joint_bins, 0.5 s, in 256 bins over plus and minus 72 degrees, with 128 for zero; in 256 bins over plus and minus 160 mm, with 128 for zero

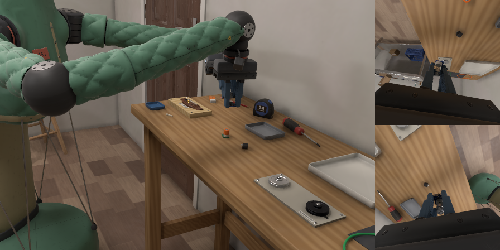R joints 87 34 -75 88 88 -102 -67, 869 -142 953, -2 3 -100, -86 -50 0, 21. L joints 82 26 -73 97 77 -63 9, 853 -118 972, 32 -59 -74, 87 49 -1, 18. Torso joints 526. Camera 1084 -1211 1288, -29 89 -35, 95 32 3

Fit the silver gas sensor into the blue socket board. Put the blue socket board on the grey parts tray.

128 128 128 128 128 128 128 0 128 128 128 128 128 128 128 36 128
